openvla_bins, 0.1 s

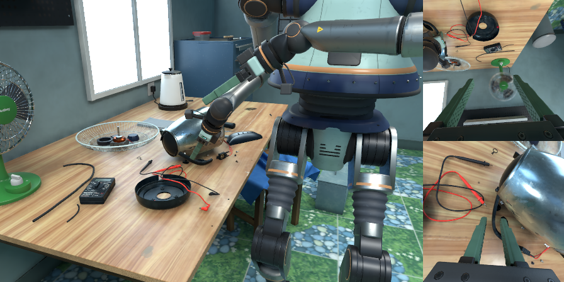R -57 42 1130, -38 61 70, 33 -61 72, 27. L 5 -110 768, -77 47 42, -28 34 -90, 80. Camera 489, 0 -94 -34

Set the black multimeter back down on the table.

126 131 131 128 128 128 86 128 128 128 128 128 128 255
